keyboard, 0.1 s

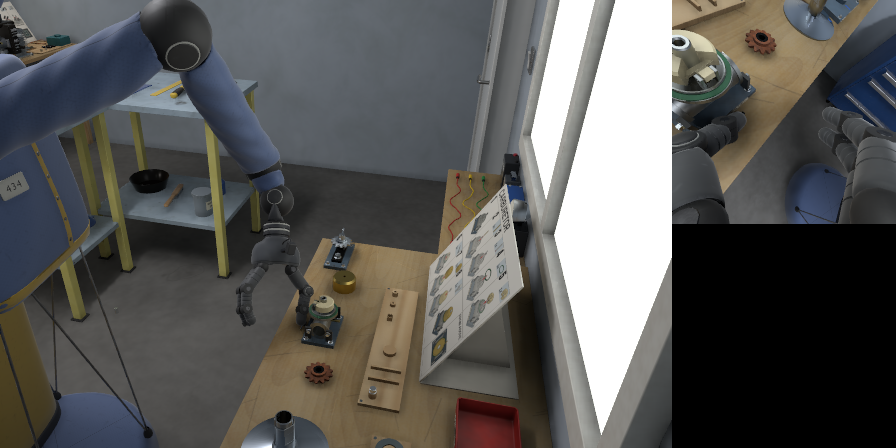R -114 771 936, 3 73 -68, -89 -29 -35, 100, tips 0 -62 176, 15 60 178, -15 60 178. Base. Camera 810, 1 50 87, 100 -2 0

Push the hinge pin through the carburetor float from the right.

> a1
